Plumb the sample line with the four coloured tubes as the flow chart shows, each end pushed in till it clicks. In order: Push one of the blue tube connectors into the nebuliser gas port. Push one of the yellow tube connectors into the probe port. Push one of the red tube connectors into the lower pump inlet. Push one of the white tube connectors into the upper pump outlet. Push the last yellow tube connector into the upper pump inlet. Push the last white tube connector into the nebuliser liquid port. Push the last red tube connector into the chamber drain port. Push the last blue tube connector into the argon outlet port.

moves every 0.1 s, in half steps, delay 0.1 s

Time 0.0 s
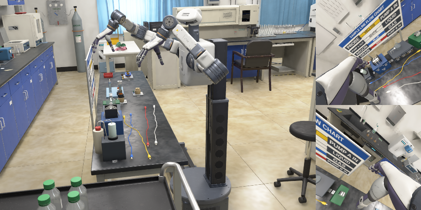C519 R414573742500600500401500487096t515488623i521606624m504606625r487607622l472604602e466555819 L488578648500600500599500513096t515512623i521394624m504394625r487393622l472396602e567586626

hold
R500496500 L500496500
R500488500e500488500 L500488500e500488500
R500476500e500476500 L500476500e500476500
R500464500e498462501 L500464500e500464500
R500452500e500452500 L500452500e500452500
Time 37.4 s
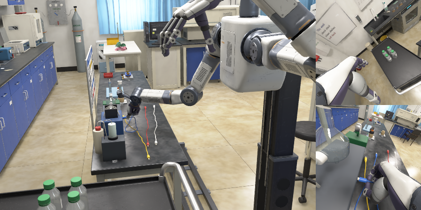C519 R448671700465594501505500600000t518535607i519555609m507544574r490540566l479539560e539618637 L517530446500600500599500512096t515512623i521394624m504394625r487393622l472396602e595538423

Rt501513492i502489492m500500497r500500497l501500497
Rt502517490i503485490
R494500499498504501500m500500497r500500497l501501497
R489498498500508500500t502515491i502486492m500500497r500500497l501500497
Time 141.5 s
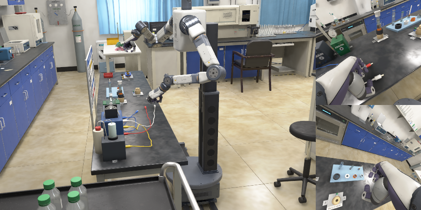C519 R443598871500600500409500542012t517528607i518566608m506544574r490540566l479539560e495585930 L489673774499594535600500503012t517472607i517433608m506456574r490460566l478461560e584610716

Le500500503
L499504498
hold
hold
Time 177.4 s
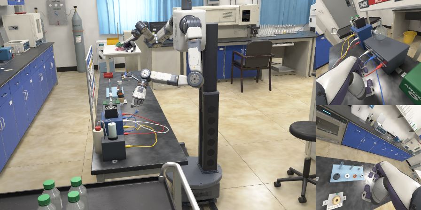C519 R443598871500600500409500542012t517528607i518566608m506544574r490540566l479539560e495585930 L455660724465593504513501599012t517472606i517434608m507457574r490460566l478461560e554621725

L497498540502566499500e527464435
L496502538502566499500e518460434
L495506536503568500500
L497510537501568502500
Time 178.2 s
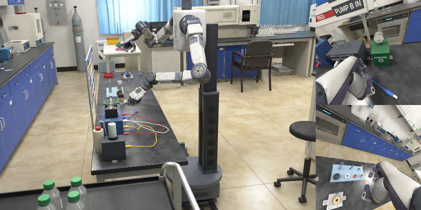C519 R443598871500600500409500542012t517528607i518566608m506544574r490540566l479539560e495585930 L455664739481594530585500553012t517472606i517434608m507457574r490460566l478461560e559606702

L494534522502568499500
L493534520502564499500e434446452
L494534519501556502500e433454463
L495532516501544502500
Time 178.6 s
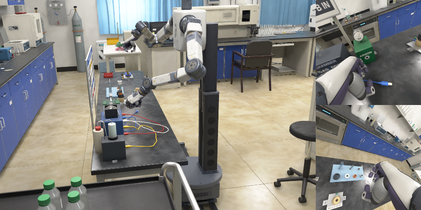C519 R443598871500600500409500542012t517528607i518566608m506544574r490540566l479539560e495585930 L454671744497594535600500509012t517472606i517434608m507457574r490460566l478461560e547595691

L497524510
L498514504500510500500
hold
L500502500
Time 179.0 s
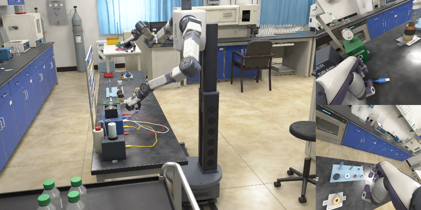C519 R443598871500600500409500542012t517528607i518566608m506544574r490540566l479539560e495585930 L454674746501594535600500497012t517472606i517434608m507457574r490460566l478461560e542593690

hold
L499502498
hold
hold
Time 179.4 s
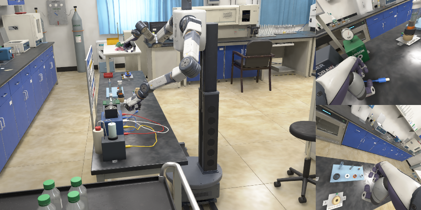C519 R443598871500600500409500542012t517528607i518566608m506544574r490540566l479539560e495585930 L454674746501593535600500497012t517472606i517434608m507457574r490460566l478461560e542593690

hold
L505504514500514500500
L511510524500526500500
L514514532499534498500
L513518530499534498500
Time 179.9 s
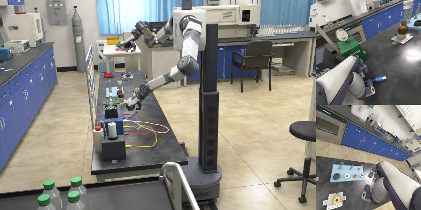C519 R443598871500600500409500542012t517528607i518566608m506544574r490540566l479539560e495585930 L455675748504594535599500487012t517472606i517434608m507457574r490460566l478461560e539592689

L512522526500526500500
L510530520500518500500
L508530511
L502524506
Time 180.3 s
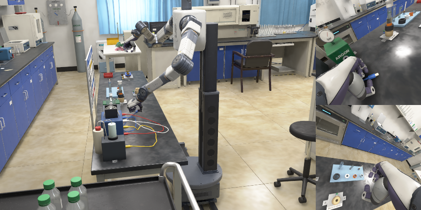C519 R443598871500600500409500542012t517528607i518566608m506544574r490540566l479539560e495585930 L458680753510594533596500471012t517472606i517434608m507457574r490460566l478461560e532589689

L501516502
hold
hold
Lt500495500i501505500
hold
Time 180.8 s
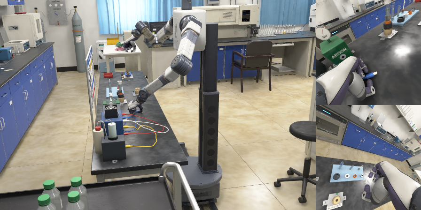C519 R443598871500600500409500542012t517528607i518566608m506544574r490540566l479539560e495585930 L458682753510594533596500471012t517472606i517434608m507457574r490460566l478461560e530590690

Li501505500
Li500505500
Li500505500
Lt500498500i500505500
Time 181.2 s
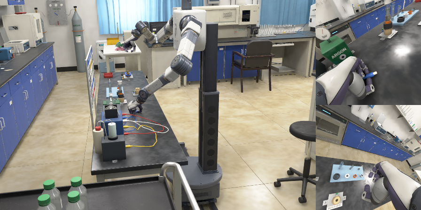C519 R443598871500600500409500542012t517528607i518566608m506544574r490540566l479539560e495585930 L458682754510594533596500471003t518467606i518442608m507457574r490460566l478461560e530590690

Lt500499499i500502499
L502502499t500494497i501506497m500500497r500499498l501499498
Lt501489494i502510493r500500497
Lt501490495i502509494m500500497r500500497l501500497
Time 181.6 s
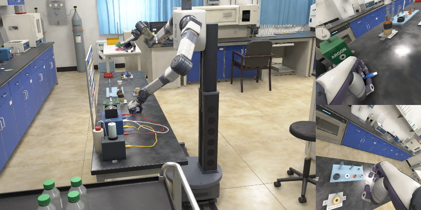C519 R443598871500600500409500542012t517528607i518566608m506544574r490540566l479539560e495585930 L458683753510594533596500471001t518466605i519443607m507457573r490460565l479461559e530590690

Lt501495498i501505497m500500497r500500497l501500497
Lt501497499i501503499m500500497r500500497
L500500500500498500500m500500497r500500497l500500498
L501492502502486499500i501504498m500500497r500500497l500500498
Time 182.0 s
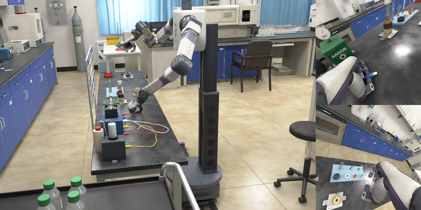C519 R443598871500600500409500542012t517528607i518566608m506544574r490540566l479539560e495585930 L458683753510594533596500471001t518465605i519443607m507457569r490460561l479460555e530590690

L501484502502472499500m500500497l500500498
L501478502500456500500t500495498i501507497m500500497r500499497l500499498
L502478499498444501500
L502480499498436501500t500494498i501508497m500499498l500499498
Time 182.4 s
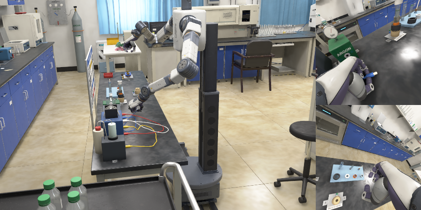C519 R443598871500600500409500542012t517528607i518566608m506544574r490540566l479539560e495585930 L458680754504593535600499490001t518466606i519443608m507457565r490460558l479460553e539596692

L500482497498432501500t501493497i501509496r500499499
L500484497500432500500t501491496i501510495l500499499
L500484497500432500500t502489495i502511494m500499499r499498499
L499482498498432501500t502488494i503512493
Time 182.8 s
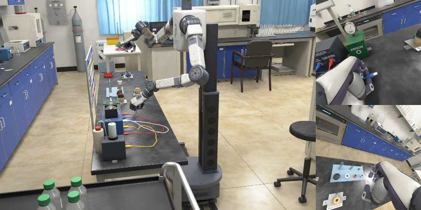C519 R443598871500600500409500542012t517528607i518566608m506544574r490540566l479539560e495585930 L458676753487593533593499538001t518466606i520444608m507455563r490458556l478458551e559612709

L499482498498432501500t502486493i502513492e536554605
L497484500500434500500
L496486498500434500500i503512492
L493486500500434500500
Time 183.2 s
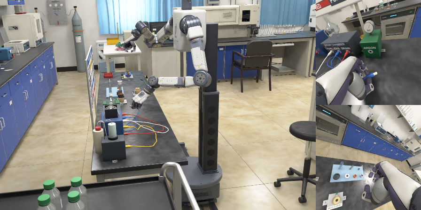C519 R443598871500600500409500542012t517528607i518566608m506544574r490540566l479539560e495585930 L457673752476593526572499570001t518466606i519444608m507455563r490457556l478458551e564619724

L492488499500434500500e481530602
L489490498499436498500e459520565
L489492496499434498500e440512530
L488496494499434498500e427506509
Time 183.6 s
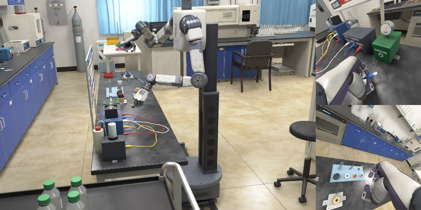C519 R443598871500600500409500542012t517528607i518566608m506544574r490540566l479539560e495585930 L456671750467594513536499593001t518466606i519444608m507455563r490457556l478458551e562625742

L487500492500436500500t501488493i502511493e421502501
L486504491500440500500t502487492i503512492e421498501
L486504491500448500500e432498513
L487504492500466500500t502488493i499511493e453498517
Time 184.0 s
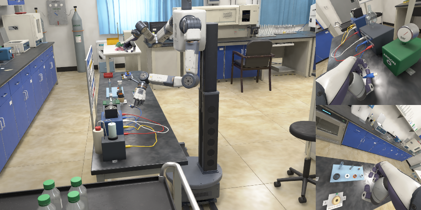C519 R443598871500600500409500542012t517528607i518566608m506544574r490540566l479539560e495585930 L453671748464593499496500600001t517465606i520444608m507455563r490457556l478458551e548626743

L488502497t501492496i501507496e474500512
L490500497499496498500t501495498i501505498
L493498498i501506497
L494500499
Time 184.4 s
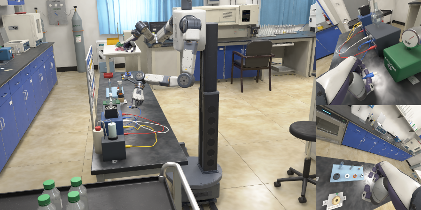C519 R443598871500600500409500542012t517528607i518566608m506544574r490540566l479539560e495585930 L451671747465594494485500599001t518466606i518443608m507455563r490457556l478458551e541626745

hold
L497500500
hold
hold
hold
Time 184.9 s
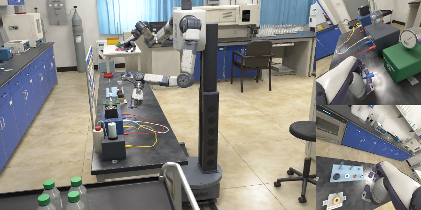C519 R443598871500600500409500542012t517528607i518566608m506544574r490540566l479539560e495585930 L450671747465594495485500599002t518466606i518443608m507455563r490457556l478458551e541626745

L483500498500498497500
L469500495502496493500
L458498494502494493500
L462500496502496493500
L472498496
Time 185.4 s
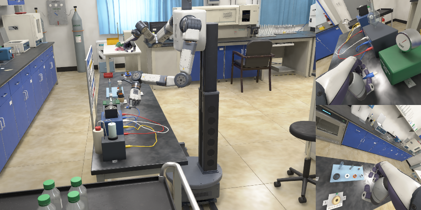C519 R443598871500600500409500542012t517528607i518566608m506544574r490540566l479539560e495585930 L446671746468595495483500598002t518466606i518443608m507455563r490457556l478458551e535625747

L485498496
hold
hold
hold
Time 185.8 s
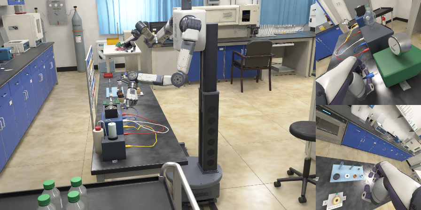C519 R443598871500600500409500542012t517528607i518566608m506544574r490540566l479539560e495585930 L442671745470595495482499598002t518466606i518443608m507455563r490457556l478458551e531624748

hold
L494502499
L492502499
L489500498500498500500
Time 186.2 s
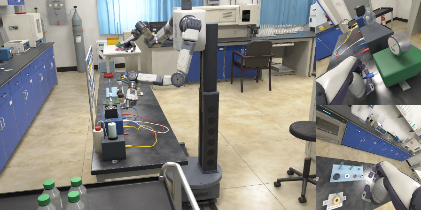C519 R443598871500600500409500542012t517528607i518566608m506544574r490540566l479539560e495585930 L442671745470595495482499598002t518466606i518443608m507455563r490457556l478458551e531624748

L489500498
L489500498
L490500500
L492500499500498500500
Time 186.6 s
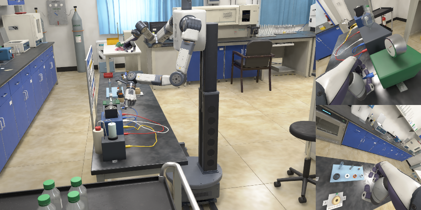C519 R443598871500600500409500542012t517528607i518566608m506544574r490540566l479539560e495585930 L440672745470595495481500598001t518466606i518443608m507455563r490457556l478458551e529624749

L492498499i502507496
L492500499498498501500t501493497i502508495
Lt502491496i502510494
Lt502490495i502511493
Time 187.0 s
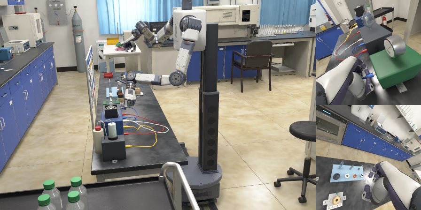C519 R443598871500600500409500542012t517528607i518566608m506544574r490540566l479539560e495585930 L439672745470595494480500598001t517465606i519444608m507455563r490457556l478458551e528623749

L494498499500500500500t502488495i502512493
Lt502487494i499514491
Lt503488494i498514490
Li502513492
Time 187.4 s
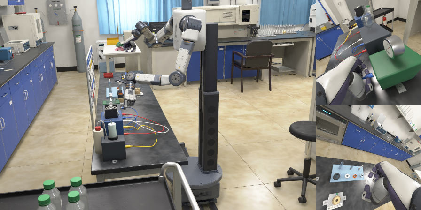C519 R443598871500600500409500542012t517528607i518566608m506544574r490540566l479539560e495585930 L439671745470595494480500598001t516465606i520444608m507455563r490457556l478458551e528623749

Lt505487493i502514490
L496500498500498500500t505478487i504521484m500500501
L494500499500496500500t506472480i506526477
L493500498500494500500
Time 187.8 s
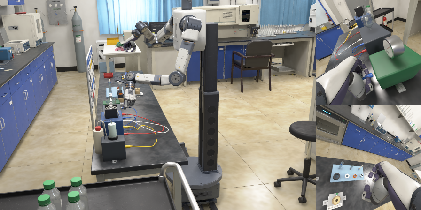C519 R443598871500600500409500542012t517528607i518566608m506544574r490540566l479539560e495585930 L439671745470595494479500598000t516465606i519444608m507455563r490457556l478458551e527623749

L490500497500492500500t507471479i507527477m500500499
L486500495500490500500t507472480
L484500495500488500500
L478498494500482500500
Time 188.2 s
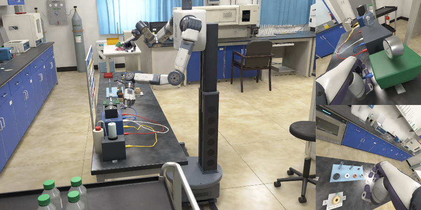C519 R443598871500600500409500542012t517528607i518566608m506544574r490540566l479539560e495585930 L438671746471595492474500597000t516464605i518443608m507455563r490457556l478458551e526623751

L472498493500476500500
L468498494500468500500
L464496495498464501500t508473479e433470520
L464496495500470503500e440472510
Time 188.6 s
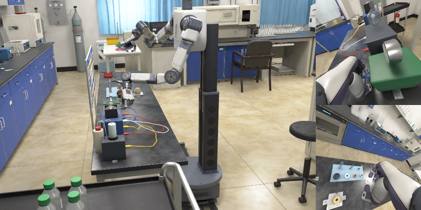C519 R444598871500600500409500542012t517528607i518566608m506544574r490540566l479539560e495585930 L437672745473595488459500591000t512463605i518443608m507455563r490457556l478458551e520621755

L467496492500484503500
hold
hold
hold
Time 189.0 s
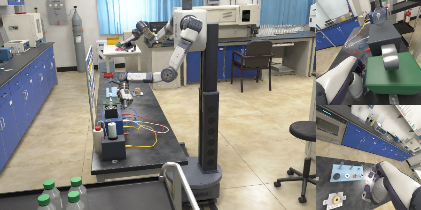C519 R444598871500600500409500542012t517528607i518566608m506544574r490540566l479539560e495585930 L435672744473595485449500586000t508461604i519443608m507455563r490457556l478458551e514618756

L489496498500512500500
L494496499500524500500
L502498499500530500500
L507498500500530500500
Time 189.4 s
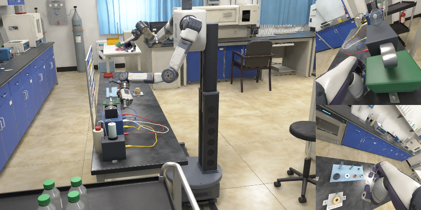C519 R443598871500600500409500542012t517528607i518566608m506544574r490540566l479539560e495585930 L435672744472595488459500591000t510462605i519443608m507455563r490457556l478458551e518620754

L506498501500520500500
L504498499
hold
hold
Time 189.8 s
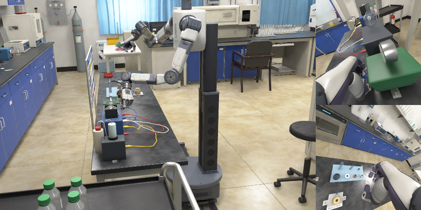C519 R443598871500600500409500542012t517528607i518566608m506544574r490540566l479539560e495585930 L435672745471595490467500595000t512463605i519443608m507455563r490457556l478458551e521621751

Lt504485491i503516490
Lt499500500i500501500
Lt500502500i500498500
Lt500504499i499496499
Lt502509501i499491499m500501503r500501502l500501501
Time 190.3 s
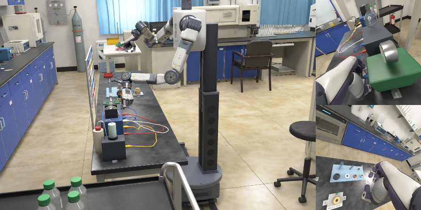C519 R443598871500600500409500542012t517528607i518566608m506544574r490540566l479539560e495585930 L436671744471595490467500594002t512465606i519441608m507455563r490457556l478458551e521621751

Lt504509502i499491499m500501506r501503503l501503503
Lt504505501i499495500r500502506l500501504
Lt503500500m499500506r500501504l501501503
Li500501500m499500506
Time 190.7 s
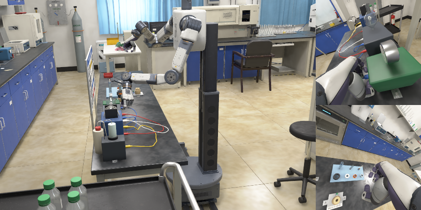C519 R443598871500600500409500542012t517528607i518566608m506544574r490540566l479539560e495585930 L436671744471595490467500595014t516474607i517433607m507456568r490460561l478460554e521621751

Lt501499500i500501500r500500502l500500503
Lm500500502r500500502l500500503
Lm500500501r500500502
L506490501t501500500r500500502l501500502
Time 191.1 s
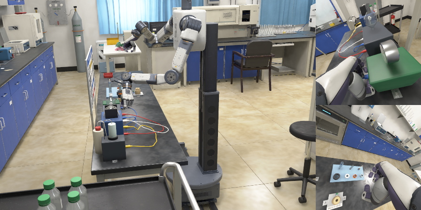C519 R443598871500600500409500542012t517528607i518566608m506544574r490540566l479539560e495585930 L436671744471595490467500595012t517472607i517433608m506456573r490460564l478461558e521621751

L517476502r500500502
L532458503500502500500r500500502
L545442507500506500500
L552424506500520500500e551512462
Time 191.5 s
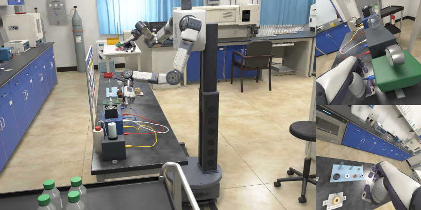C519 R443598871500600500409500542012t517528607i518566608m506544574r490540566l479539560e495585930 L440666745471595490468500595012t517472607i517433608m506456574r490460566l479461559e524622750

L556412508500538500500e562508439
L555406504500552500500
L549408506500556500500
L541418505500550500500
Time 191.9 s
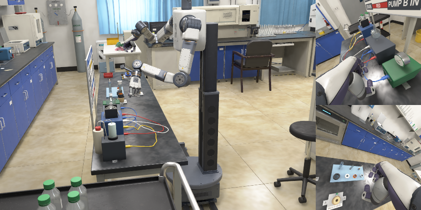C519 R443598871500600500409500542012t517528607i518566608m506544574r490540566l479539560e495585930 L450649746469595498492500600012t518472607i517433608m506456574r490460566l479461559e534624741

L531434505500540500500
L521456502500526500500
L510476500500514500500
hold
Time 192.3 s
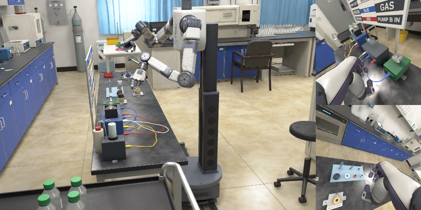C519 R443598871500600500409500542012t517528607i518566608m506544574r490540566l479539560e495585930 L456637747469595505517500599012t518472607i517433608m506456574r490460566l479461559e541622730

hold
hold
hold
hold
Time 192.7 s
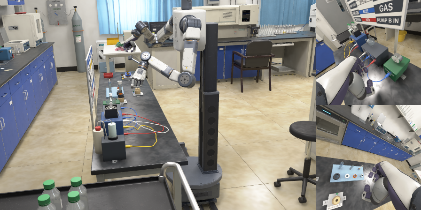C519 R443598871500600500409500542012t517528607i518566608m506544574r490540566l479539560e495585930 L456637747470595505517500598012t518472607i517433608m506456574r490460566l479461559e541622730

hold
hold
hold
hold
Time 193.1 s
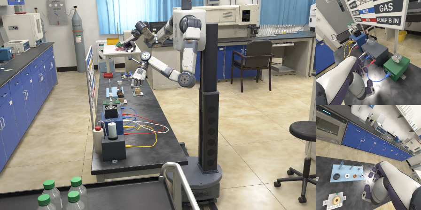C519 R443598871500600500409500542012t517528607i518566608m506544574r490540566l479539560e495585930 L455637747470595505517500599012t518472607i517433608m506456574r490460566l479461559e541622730

done
